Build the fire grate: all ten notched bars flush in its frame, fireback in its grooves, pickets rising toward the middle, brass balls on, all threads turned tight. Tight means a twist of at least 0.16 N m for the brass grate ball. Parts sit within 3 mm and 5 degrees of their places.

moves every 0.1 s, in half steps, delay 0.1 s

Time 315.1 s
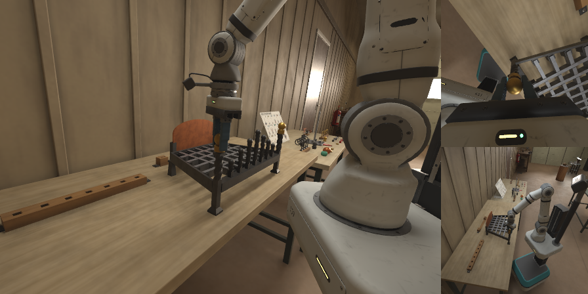C515 R502535379499600500479500598031e563413348

R500500500500624500500
R500500500500624500500
R500500500500622500500
R500500500500622500500
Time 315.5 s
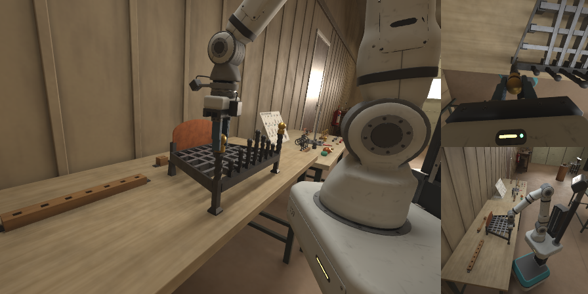C515 R502535379499600500563500578031e562413348

R500500500500624500500
R500500500500624500500
R500500500500624500500
R500500500500622500500
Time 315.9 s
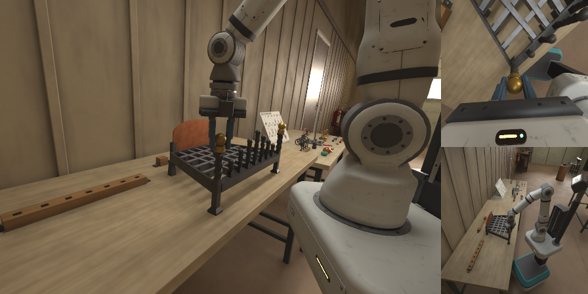C515 R502535379499600500600501499031e562413348

R500500500500622500500
R500500500500624500500
R500500500500624500500
R500500500500622500500
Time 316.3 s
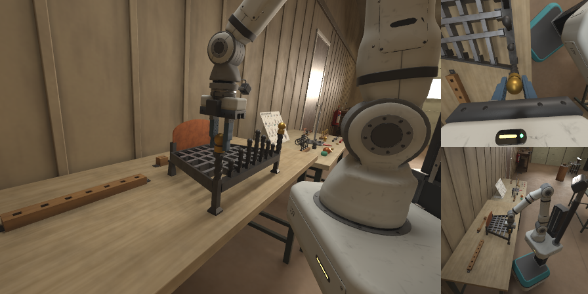C515 R502536379499600500562500421031e562413348

R500500500500622500500
R500500500500614500500
R500500500500592500500
R500500500500562500500
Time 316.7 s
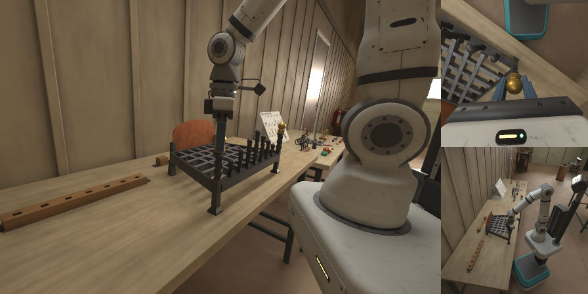C515 R502536379499600500487500401031e562413348

R500500500500530500500
hold
hold
R500500500500500500510
R500500500500500500509
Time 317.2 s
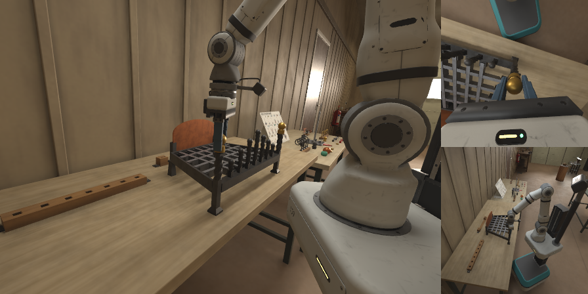C515 R502536379499600500474500404031e562413348

hold
hold
R500500500500498500500
R500500500500480500500
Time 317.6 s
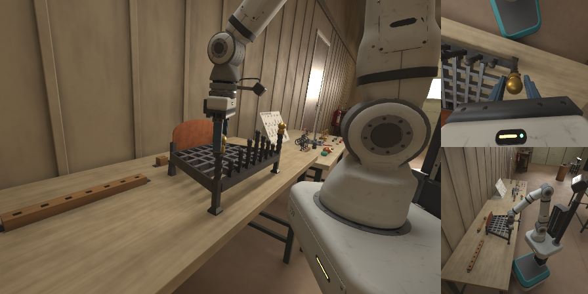C515 R502536379499600500474500403040e562413348

R500498500500454500500
R500498500500422500500
R500500500500396500500
R500500500500382500500
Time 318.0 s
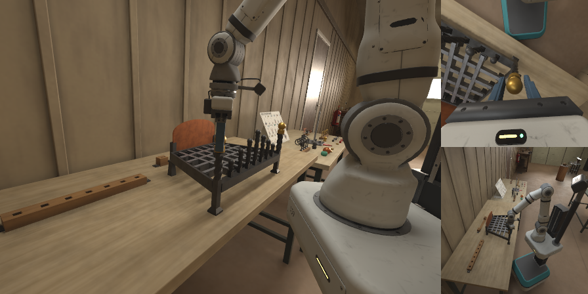C515 R502535379499600500515500401040e562413348

R500500500500378500500
R501500498500376500500
R500500500500376500500
R500500500500378500500
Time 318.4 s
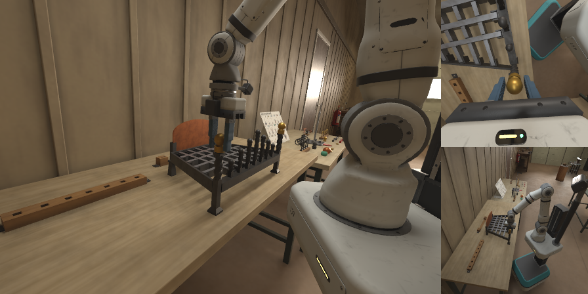C515 R502536379499600500586501450040e562413348

R502500501500378500500
R502500501498378499500
R500498500498376499500
R498500499500376500500
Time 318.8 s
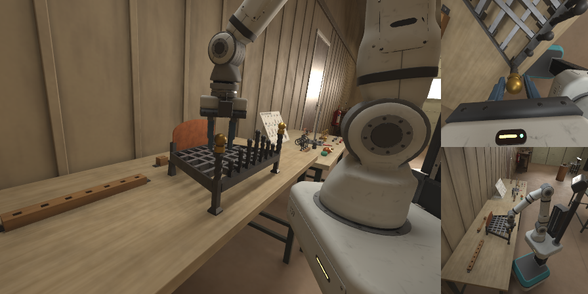C515 R502536379500600500593501536040e562413348

R500500500500378500500
R500500500500378500500
R500500500500378500500
R500500500500376500500
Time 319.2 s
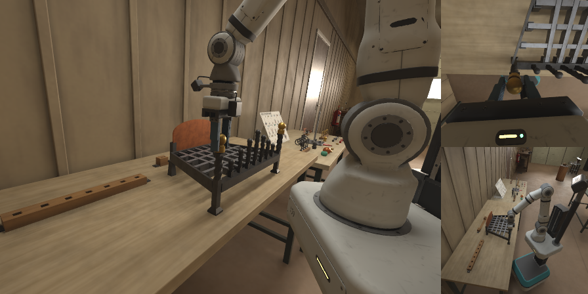C515 R502536379499600500531500595040e562413348

R500498500500376500500
R500500500500378500500
R500500500500378500500
R500500500500378500500
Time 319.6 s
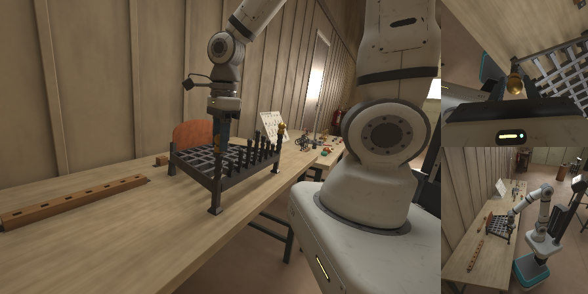C515 R502536379500600500445500583040e562413348

R500500500500376500500
R500500500500376500500
R500500500500378500500
R500498500499378502500
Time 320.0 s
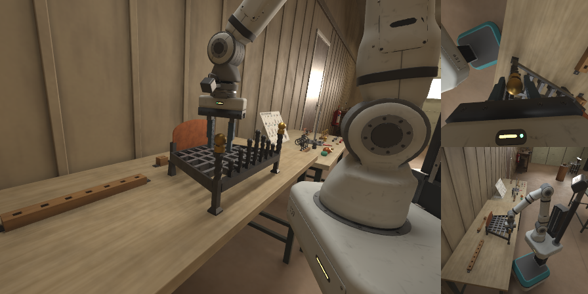C515 R502536379500600500400500509040e562413348

R500498500499378502500
R502500501500398500500
R500500500500422500460
R500500500500454500500
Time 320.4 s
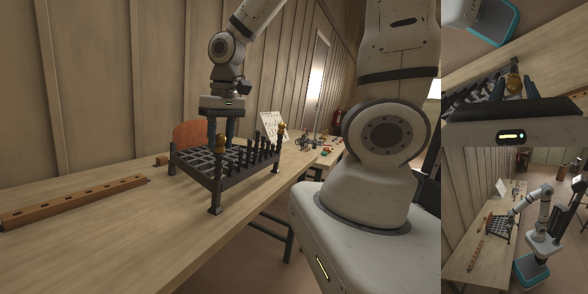C515 R502536379499600500424499435040e562413348

hold
hold
hold
hold
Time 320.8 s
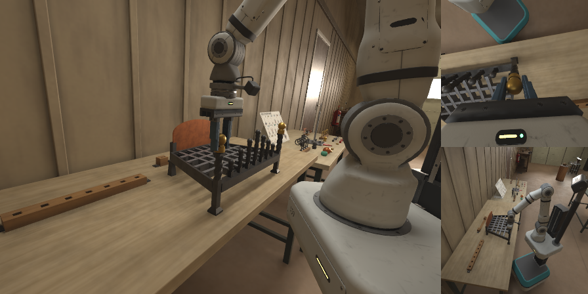C515 R502536379499600500433499425031e562413348

R500500500500502500500
R500500500500520500500
R500500500500546500500
R500500500500578500500
R500500500500604500500
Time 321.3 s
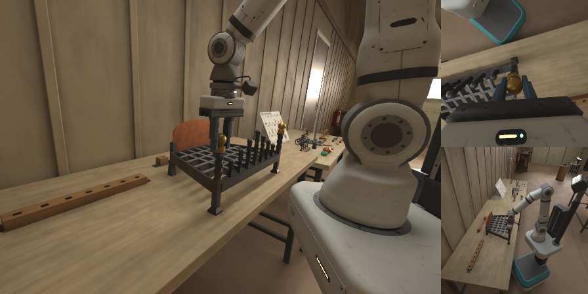C515 R502536379499600500418499442031e562413348

R500500500500618500500
R500500500500622500500
R500500500500624500500
R500500500500624500500
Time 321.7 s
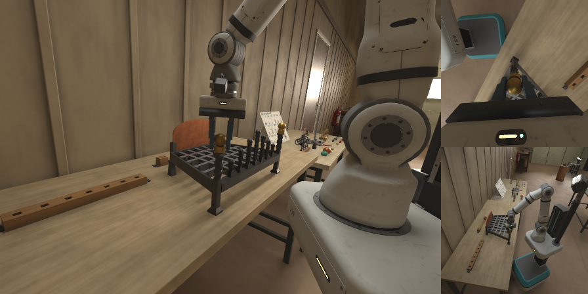C515 R502536379499600500403499524031e562413348

R500500500500622500500
R502500501500622500500
R502500501500624500500
R502500501500624500500
